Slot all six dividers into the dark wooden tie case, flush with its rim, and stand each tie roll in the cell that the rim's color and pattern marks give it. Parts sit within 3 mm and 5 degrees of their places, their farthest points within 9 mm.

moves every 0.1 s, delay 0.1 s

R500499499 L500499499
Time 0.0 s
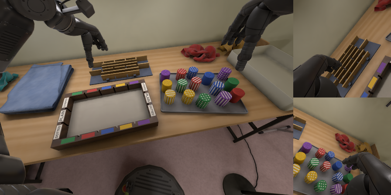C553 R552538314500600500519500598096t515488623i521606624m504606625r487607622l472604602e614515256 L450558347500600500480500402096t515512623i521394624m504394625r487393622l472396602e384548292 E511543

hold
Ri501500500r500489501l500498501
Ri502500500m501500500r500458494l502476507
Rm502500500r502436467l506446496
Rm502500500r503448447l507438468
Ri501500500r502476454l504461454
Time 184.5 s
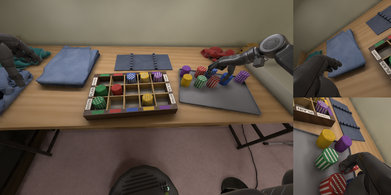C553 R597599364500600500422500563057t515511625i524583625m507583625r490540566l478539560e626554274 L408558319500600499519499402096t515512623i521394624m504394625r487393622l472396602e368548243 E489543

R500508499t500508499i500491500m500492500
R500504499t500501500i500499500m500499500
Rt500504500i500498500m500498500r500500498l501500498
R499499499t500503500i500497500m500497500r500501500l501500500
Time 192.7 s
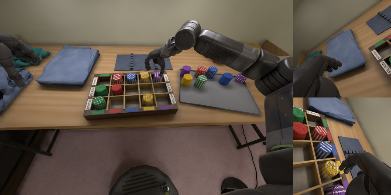C553 R514588360500600501422500563057t515510624i524583625m507583625r490540566l479539559e599550304 L409558319500600500519499402096t515512623i521394624m504394625r487393622l472396602e368548243 E489543

R563499500
R562499500
R563499501
R563499501
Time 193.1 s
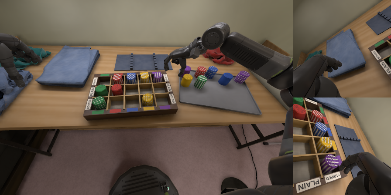C553 R538588361500600501422500563057t515510624i524583625m507583625r490540566l479539559e613551293 L408558319500600499519499402096t515512623i521394624m504394625r487393622l472396602e368548243 E489543

R564499501e521498474
R562501500
R560505501
R552508500
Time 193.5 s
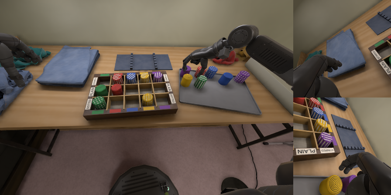C553 R565588362500600500422500563057t515510624i524583625m507583625r490540566l479539559e623552280 L408558319500600499519499402096t515512623i521394624m504394625r487393622l472396602e368548243 E489543

R539511500
R523509500
R509505500
hold
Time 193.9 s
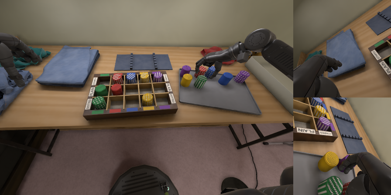C553 R578592362500600500422500563057t515510624i524583625m507583625r490540566l479539559e625553277 L408557319500600499519499402096t515512623i521394624m504394625r487393622l472396602e368548243 E489543

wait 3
R499499499
R498499499
hold
hold
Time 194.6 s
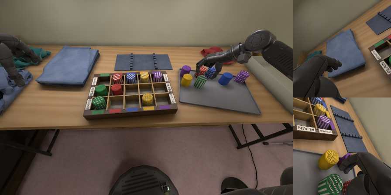C553 R579593362500600500422500563057t515510624i524583625m507583625r490540566l479539559e625553277 L408558319500600499519499402096t515512623i521394624m504394625r487393622l472396602e368548243 E489543

hold
R499503499
R499509500
R499515500
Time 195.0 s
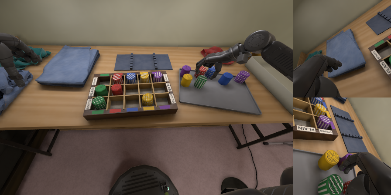C553 R578593362500600500422500563057t515510624i524583625m507583625r490540566l479539559e625553277 L408558319500600499519499402096t515512623i521394624m504394625r487393622l472396602e368548243 E489543

R499518500
R499516499
R500514499t500503500i500497500m500497500
R500508499t500508500i500492500m500492500
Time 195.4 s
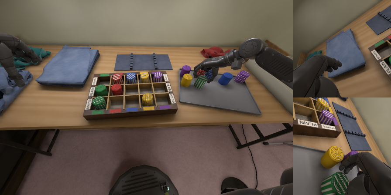C553 R578601362500600500422500563057t515511624i524583625m507582625r490540566l479539559e625555277 L408558319500600499519499402096t515512623i521394624m504394625r487393622l472396602e368548243 E489543

R500504499t500502500i500499500m500499500
Rt500504500i500499500m500499500r500500498l500500499
Rt500503500i500496500m500497500r501500500l501500500
R500499499t500504500i500495500
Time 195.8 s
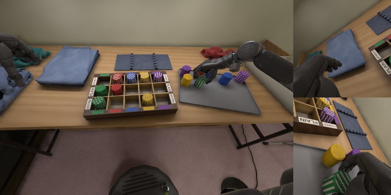C553 R578602362500600500422500563048t515516625i524579625m507579625r490540565l478539559e625555277 L408558319500600499519499402096t515512623i521394624m504394625r487393622l472396602e368548243 E489543

Rt500504500i500495500m500495500r500500501l500500501
Rt500501500i500499500m499500500
Rt500504500i500498500m500499500r499500499l500500499
Ri500498500m500499500r500500497l500500497
hold
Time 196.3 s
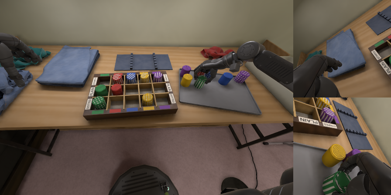C553 R578602362500600500422500563041t515519625i524575626m506575625r490540565l478539559e625555277 L408558319500600499519499402096t515512623i521394624m504394625r487393622l472396602e368548243 E489543

Rt500504499i500497499m500497499r500500497
Rr500501498l501501499
R500493499m500497500
R500484499i500498500
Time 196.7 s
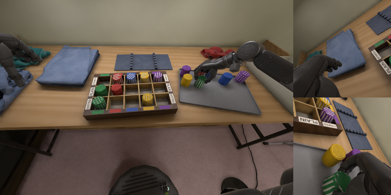C553 R578602362500600500422500563037t515521624i524572625m506573625r490541562l479540556e625555277 L408558319500600499519499402096t515512623i521394624m504394625r487393622l472396602e368548243 E489543

R499468499m500499500l500500499
R498453499e498488504
R488448499t500503500m500499500e495487509
R471456498e492488513
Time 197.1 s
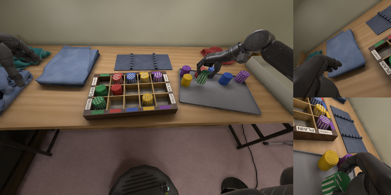C553 R577587363500600500422500563036t515521624i524572625m507573625r490541562l479540556e624551278 L408558319500600500519500402096t515512623i521394624m504394625r487393622l472396602e368548243 E489543

R453472497
R441486497i500498500m500498500
R437495497
R435498497r500500501l500500501
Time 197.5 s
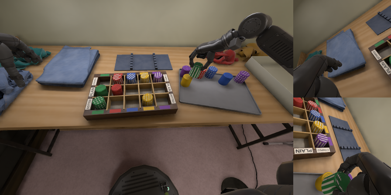C553 R557580362501600500422500563034t515522624i524571625m507572625r490541562l479540556e619550286 L408558319500600499519499402096t515512623i521394624m504394625r487393622l472396602e368548243 E489543

R436499497t500501500e477496527
R435499496e474494528
R436499496r500500501l501499501e470494529
R436499496r500500501e467496529
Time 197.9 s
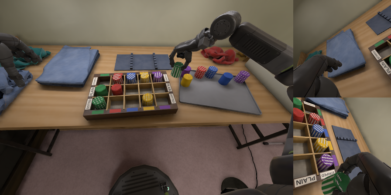C553 R533580361501600500422501563034t515522624i524571625m507571625r490541563l478540557e610548296 L408558319500600499519499402096t515512623i521394624m504394625r487393622l472396602e368548243 E489543

R437499497r500500502l501500501e462496530
R436499497l500500501e459495529
R437498498e457495527
R436498497e454495525
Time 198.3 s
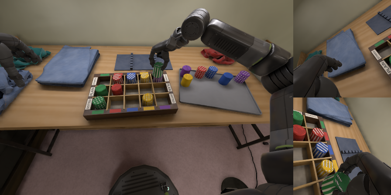C553 R509580360501600500422501563034t515522624i524571625m507571625r490541564l479539558e595546307 L409558319500600499519499402096t515512623i521394624m504394625r487393622l472396602e368548243 E489543

R437499496e452495522
R436499496e448496520
R437499497e447495516
R437500497e444496514
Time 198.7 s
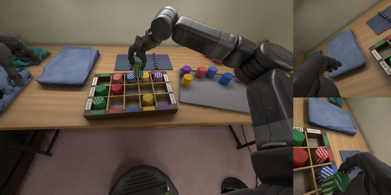C553 R485581359501600500422501563034t515522624i524571625m507571625r490541564l479539558e576544315 L409558319500600499519499402096t515512623i521394624m504394625r487393622l472396602e368548243 E489543

R438498497e443495510
R437499497e441497506
R439500497e440498502
R440503497e439500498
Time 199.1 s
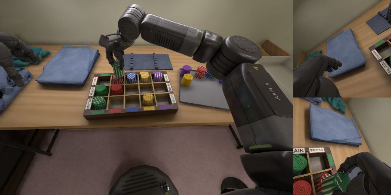C553 R461581358501600500422501563034t515522624i524571625m507571625r490541564l479539558e554542317 L409557319500600499519499402096t515512623i521394624m504394625r487393622l472396602e368547242 E489543

R448507497e447503495
R461510497
R478509498
R492505499
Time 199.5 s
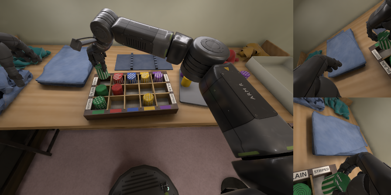C553 R446584357501600500422501563034t515522624i524571625m507571625r490541564l479539558e540543316 L409558319500600499519499402096t515512623i521394624m504394625r487393622l472396602e369547243 E489543

hold
hold
R501498499
R501500499
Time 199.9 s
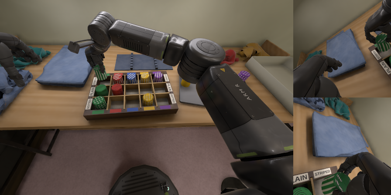C553 R444585357501600500422500563034t515522624i524571625m507571625r490541564l479539558e537544315 L409557319500600500519499402096t515512623i521394624m504394625r487393622l472396602e369547243 E489543

R502508500
R503518500
R503529500
R502535499
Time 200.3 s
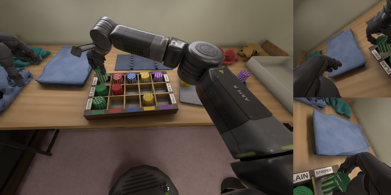C553 R444591358501600500422500563034t515522624i524571625m507571625r490541564l479539558e538547316 L409558319500600500519499402096t515512623i521394624m504394625r487393622l472396602e369547243 E489543

R502531499
R502522499t500501500
R502510500t500498500i500503500m500503500l500500501
R501504499t500493500i500508500m500508500r500499501
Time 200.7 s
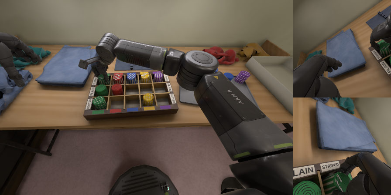C553 R445601357501600500422500563035t515521625i524571625m507572625r490541564l479539558e538553316 L409558319500600499519499402096t515512623i521394624m504394625r487393622l472396602e369547243 E489543

Rt500490500i500511500m500511500e498498500
R501500499t500491500i500509500r500500501
Rr500500501
Ri500504500m500503500
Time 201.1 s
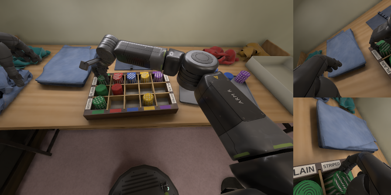C553 R445601357501600500422500563054t515512625i524580625m507581625r490540566l478539559e538552316 L409557319500600499519499402096t515512623i521394624m504394625r487393622l472396602e369547243 E489543

Ri500504500
R501494500i500504500m499503500
R500485499i500504500
R506473500
R516463500i500499500m501500500
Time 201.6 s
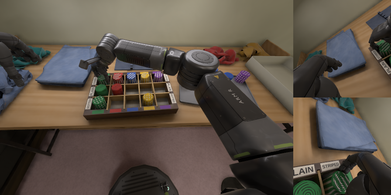C553 R445598357500600500422500563058t515511624i524584625m506584625r490540566l478539559e539550316 L409557319500600499519499402096t515512623i521394624m504394625r487393622l472396602e369547243 E489543

R532466501500501500500m501499500
R548478502500502500500e544488504
R560493503500503500500e556495502
R564498504500503500500e558499499
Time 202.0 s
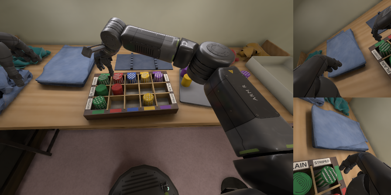C553 R455588358501600501423500564058t515511624i524583625m507583625r490540566l478539559e548546317 L409557319500600500519499402096t515512623i521394624m504394625r487393622l472396602e369547243 E489543

R564500503499503500500e556502496
R563499503499503500500e553503493
R564499504e554503489
R564498504500502500500e551503486
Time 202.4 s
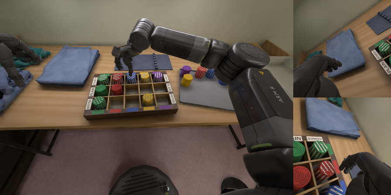C553 R481588360500600500426500567057t515511624i524583625m507583625r490540566l478539559e575546315 L409558319500600499519499402096t515512623i521394624m504394625r487393622l472396602e368548242 E489543

R563499503500503500500e549503483
R563499503500503500500e546503481
R563499504500503500500e545503478
R564498504499503500500
